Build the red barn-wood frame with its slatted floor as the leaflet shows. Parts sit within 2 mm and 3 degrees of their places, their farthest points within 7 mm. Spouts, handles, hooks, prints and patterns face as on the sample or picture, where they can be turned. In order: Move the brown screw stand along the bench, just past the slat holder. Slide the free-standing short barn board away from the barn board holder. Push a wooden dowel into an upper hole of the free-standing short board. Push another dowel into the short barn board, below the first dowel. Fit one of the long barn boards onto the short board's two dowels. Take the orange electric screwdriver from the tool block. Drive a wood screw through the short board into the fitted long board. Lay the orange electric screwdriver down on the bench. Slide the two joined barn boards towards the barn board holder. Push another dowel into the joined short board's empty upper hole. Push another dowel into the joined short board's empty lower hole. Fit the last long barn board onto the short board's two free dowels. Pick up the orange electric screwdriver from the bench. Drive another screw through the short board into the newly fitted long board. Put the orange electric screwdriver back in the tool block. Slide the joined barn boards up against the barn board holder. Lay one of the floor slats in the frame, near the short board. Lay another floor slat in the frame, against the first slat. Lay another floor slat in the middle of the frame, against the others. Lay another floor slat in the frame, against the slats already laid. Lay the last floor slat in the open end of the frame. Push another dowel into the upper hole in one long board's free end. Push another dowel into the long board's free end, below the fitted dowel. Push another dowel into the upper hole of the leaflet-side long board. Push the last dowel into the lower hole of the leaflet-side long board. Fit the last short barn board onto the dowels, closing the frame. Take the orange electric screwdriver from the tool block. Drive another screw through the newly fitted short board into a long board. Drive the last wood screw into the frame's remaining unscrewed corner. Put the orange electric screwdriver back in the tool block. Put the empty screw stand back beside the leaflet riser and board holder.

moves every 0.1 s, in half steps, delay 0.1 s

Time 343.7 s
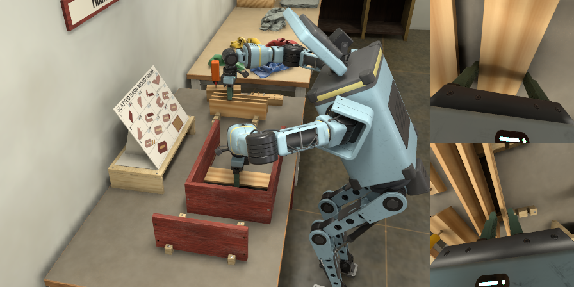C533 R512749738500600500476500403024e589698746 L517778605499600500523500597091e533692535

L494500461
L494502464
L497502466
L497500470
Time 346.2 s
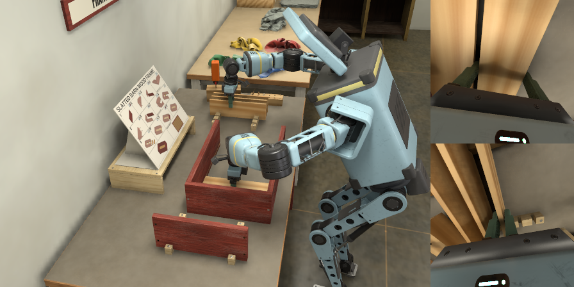C533 R513762738499600500476500403009e590705747 L514778591499600500523500597091e542696523

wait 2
R502490500 L504500499500500498510
R502478500 L504498499
R500460498 L504486501
R501444494498500500500 L500470500498498500509
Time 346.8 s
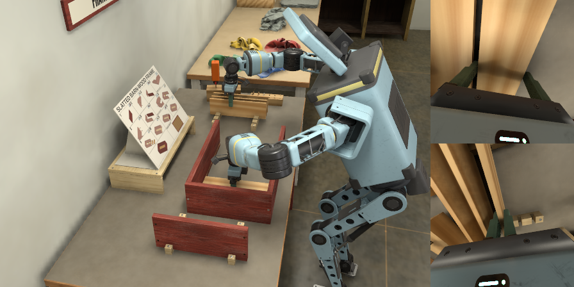C533 R513760738499600500476500403008e590704747 L514778591500600500523500597101e542696523

R506440477492500501500 L501448508502498500500
R514446459484500503500e515478516 L504430522506500499500
R520452438472500504500e520488523 L510432551512500498500e492474511
R524456423467500507500e527502528 L517440578519500495500
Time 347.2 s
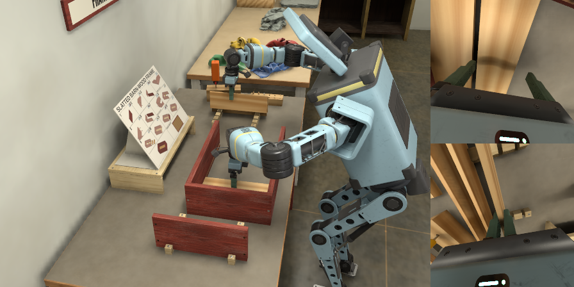C533 R514747733498600494476494403008e591699749 L515768593500600502523498597110e543693522

R525458417465500508500e527510526 L519446592523500494500
R526458413463500508500e524510524 L522446596525500494500
R526458413463500508500 L521448594525502494500
R527456415461500508500 L521446594525502494500
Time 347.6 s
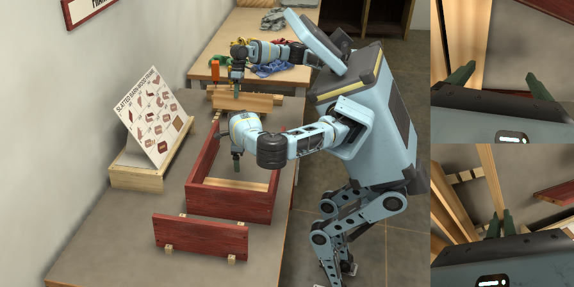C533 R519738716491595469477468408008e597700755 L519755612504598518522481596110e539688528

R527456415461498508500 L521446594525500494500
R527456417463498508500 L521446594525500494500
R522460425469500507500 L521448594525500494500e480480540
R518466436473500506500 L521446594525500494500
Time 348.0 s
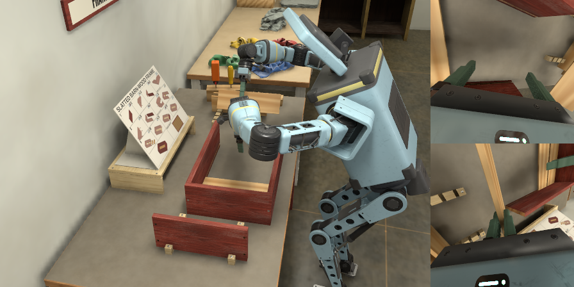C533 R525728697486582444481442421008e601705758 L524744632509593536521463590110e534686536

R515476455479500506500 L521444594526500496500
R508486476486500502500e507504505 L521446592526500496500
R504494489 L521446592525500494500
L521446590525500494500
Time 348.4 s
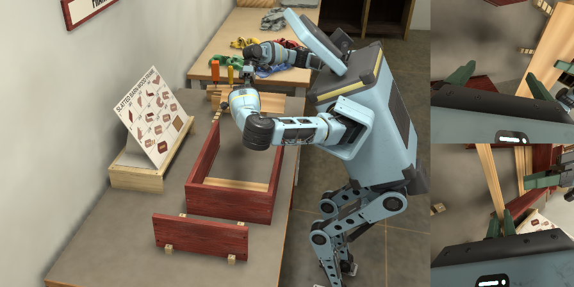C533 R528723687482571432483430431008e603708759 L530732653512584553520446582110e529682547

L517452580524500496500
L515458566520500497500
R500498500 L509472545513500496500
L506482527508502499500e497494519
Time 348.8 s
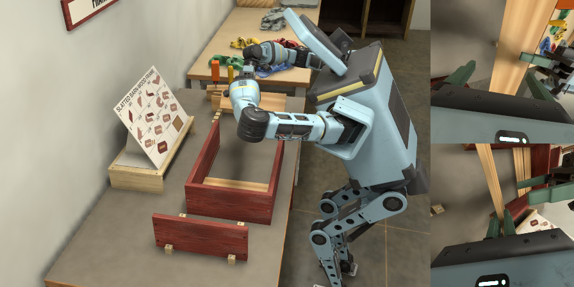C533 R528723686483571432483429431008e603707759 L533722669515574565517433572110e526681557

L504492512504500499500e500494510
L500498502e500498502
Le500502498
hold
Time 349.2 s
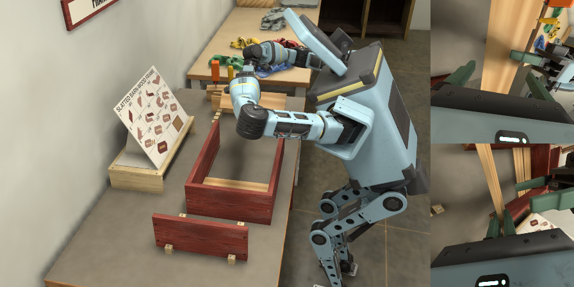C533 R528722686483571432483429431008e602707759 L535719675517571569516429569110e526680559

L500500500
hold
L501502504
L501506508
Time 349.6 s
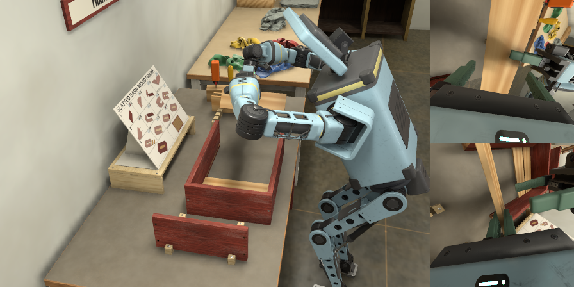C533 R528723686483571432483429431008e602707759 L535719675516571569516429569110e526681559

L504514512500502500500
L505520517
L506524523
L506526525
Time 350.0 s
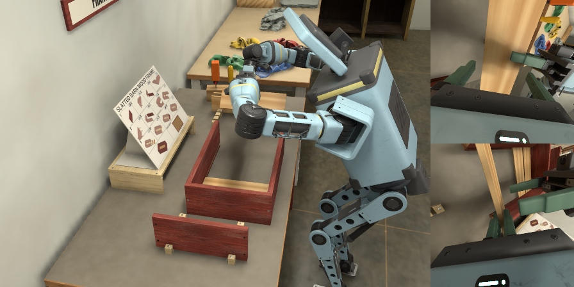C533 R528723686483571432483430431008e603707759 L535722678517571569517429569110e525681562

L506526525
L503522520
L502514514
L501508508
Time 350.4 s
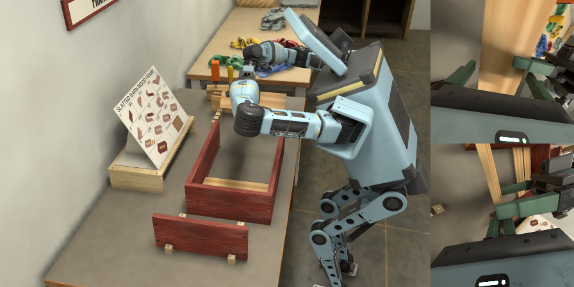C533 R528723686483571432483429431008e602707759 L537727683517571569517429569110e524683567

L503504504500502500500
hold
L500500500
hold
L500500500500500500467
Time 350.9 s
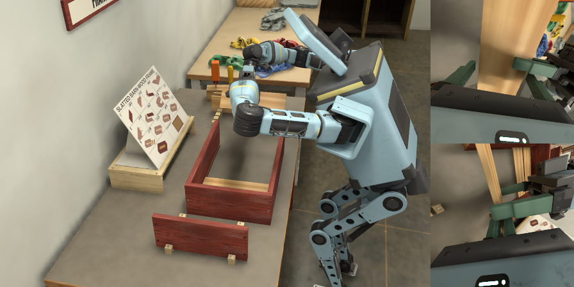C533 R528722686483571432483429431008e602707759 L537728683518571569517429568110e523684568

hold
hold
hold
R500500500
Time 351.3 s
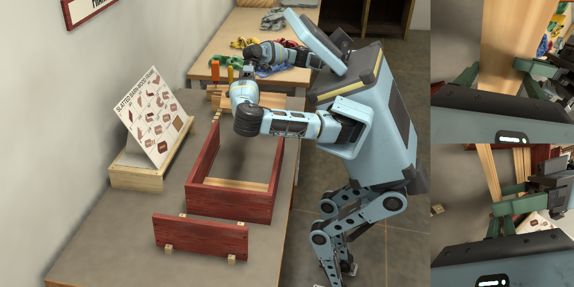C533 R528722686483571432483430431008e603707759 L537728683518571568517429569091e523684568

hold
R500500500500500500516
hold
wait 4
R502492510
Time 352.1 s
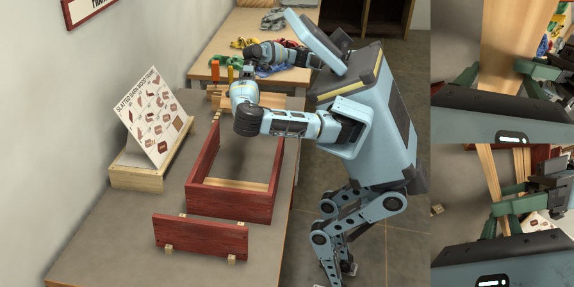C533 R528722686483571432483430431024e602707759 L537728684518571568518429568091e523684568

R504482522
R506472538502500500500
R504474552508500499500
R494498566518500497500
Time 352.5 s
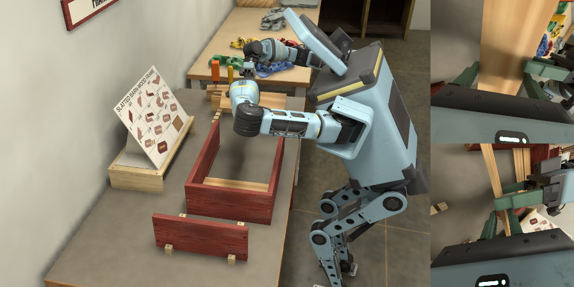C533 R529719691483571432483430431024e604706760 L537728684518571569518429568091e523684568

R484528574525500494500 L500502500
R478548578531500491500 L500512500496500501500
R475554581533500491500e486482490 L500526500492500501500
R475554583533500493500e486482490 L498548500484498503500e498494525
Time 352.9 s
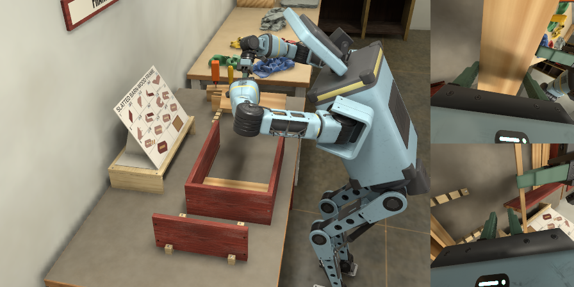C533 R526723707486583445480444420024e604702760 L537729683518572568518430569091e523684569

R475554583535500492500e484486486 L498570498475498506500e499490541
R477554583535500492500 L498590498469500507500e499494555
R475552581533500493500 L498604498465500508500
R475552581533502493500 L496606499463498510500
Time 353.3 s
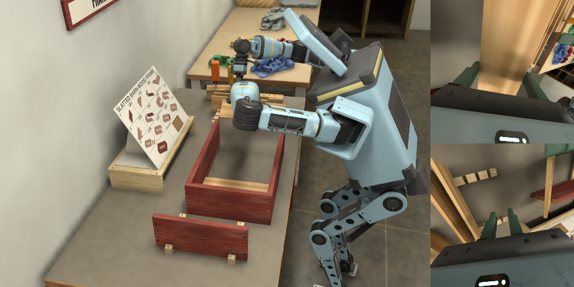C533 R521735725492594468477467408024e600699757 L537744683514583554520444580091e523683577

R476550579533502493500 L498604498463498510500
R479544570531500493500 L498594498467498507500
R483534557526500496500 L497576496473500506500
R488524538518500497500 L499554496481500505500
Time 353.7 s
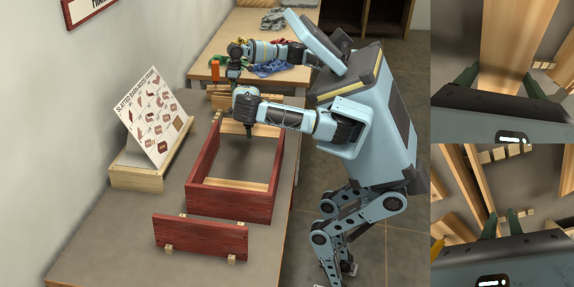C533 R516746742498600491475491403024e594699752 L536767683507595530522469592091e524687594

R492514524510500498500 L500532498488500504500
R496506511 L500514500
R499502504502500500500
L500498500
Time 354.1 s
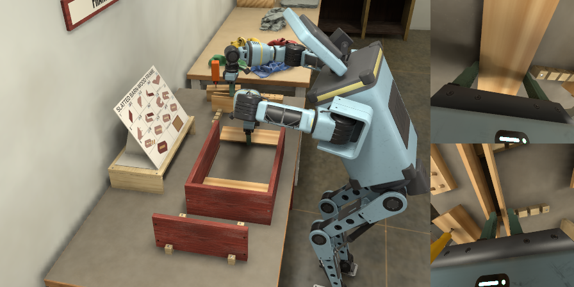C533 R514749748500600500475500403024e592699749 L535775682505598520523479595091e525690600

hold
hold
hold
L500500498
L499502492
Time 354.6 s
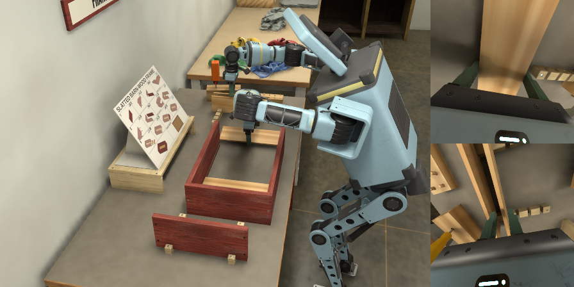C533 R514750748500600500476500403024e592699749 L535775682505598521523479595091e525690600

L500506486498500500500
L499508482
L499508480
L499506480
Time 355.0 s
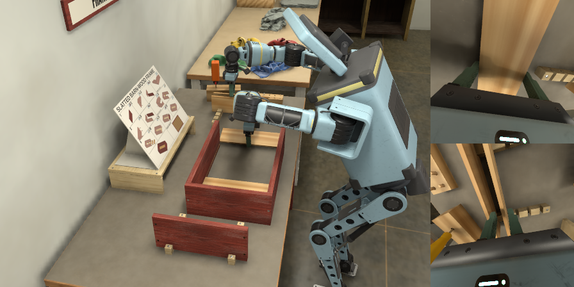C533 R514750748500600500475500403024e592699749 L535776679504598520523480595091e524690599

L497502484e498494488
L496498488e498492490
Re500496500 L499496494500502500500e501494494
L499496494
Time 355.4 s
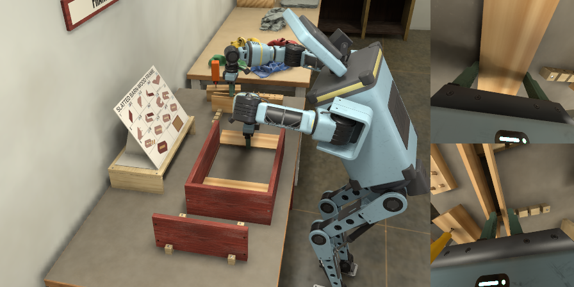C533 R515750748500600500476500403024e591700749 L535777676505598520524479595091e524689596

L497492496
L499498496
L500496498496500501500
L500498498490500502500
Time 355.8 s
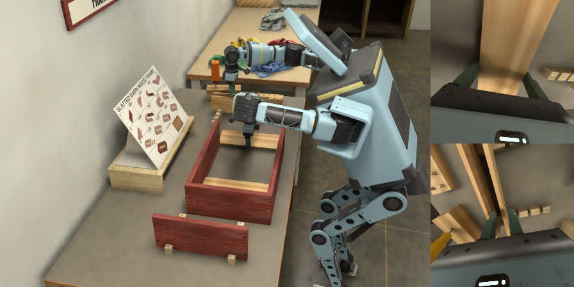C533 R514750748500600500476500403024e592699749 L534776675505598520524480595091e524688595

L499502496483500505500
L499506492479500506500
L499506492481500505500
L499506494485500505500
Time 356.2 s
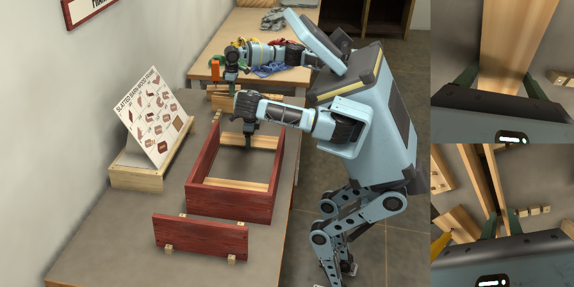C533 R514750748500600500475500403024e592699749 L534777674502600507524493597091e525688601

L499504496488500502500
L500502498492500501500
hold
hold
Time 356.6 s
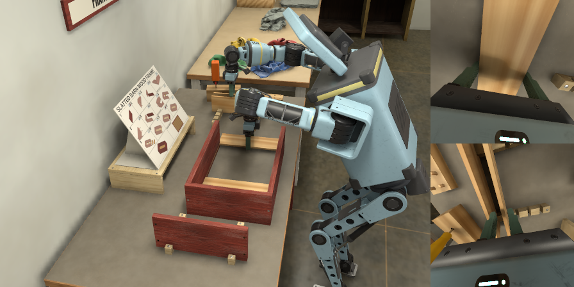C533 R514750748500600500475500403024e592699749 L534778674500600499524501597091e527688605

hold
L499500492
L497500480
L492500463
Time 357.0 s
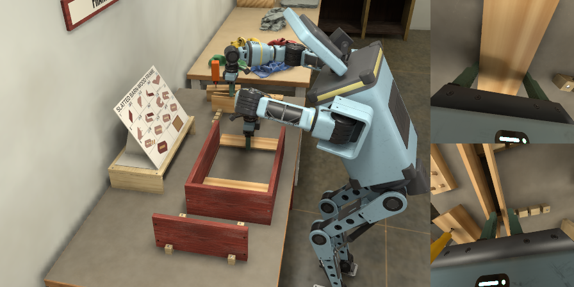C533 R514750748500600500475500403024e592699749 L534778672500600499524501597091e527688605

L487500445
L485500432
L483500422e491480431
L481500418
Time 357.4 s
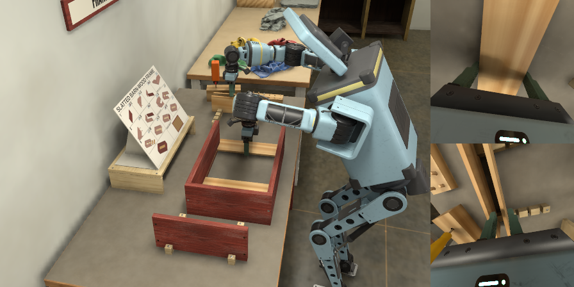C533 R514750748500600500475500403024e592699749 L531778660500600500524500597091e524686594

L482500416
L483500418
L483500420e501502417
L483500418e504514410
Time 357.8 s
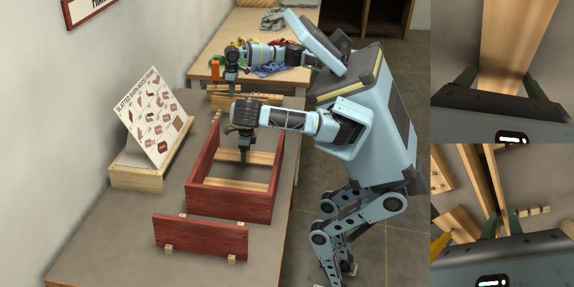C533 R514749748500600500476500403024e592699749 L526778642500600500524500597091e523683578

L483500420e508518414
L484500428e511524419
L485500435e515518429
R500498500 L489500447e514508449
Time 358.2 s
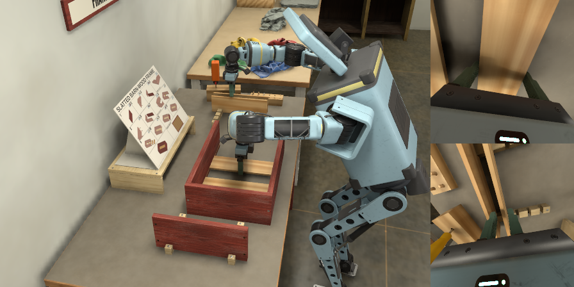C533 R514749748500600500475500403024e592699749 L523778625500600500524500597091e524687559

L492500461e512504462
L495500466e511504468
L495500468e511512466
L495500470498500500500e509514470
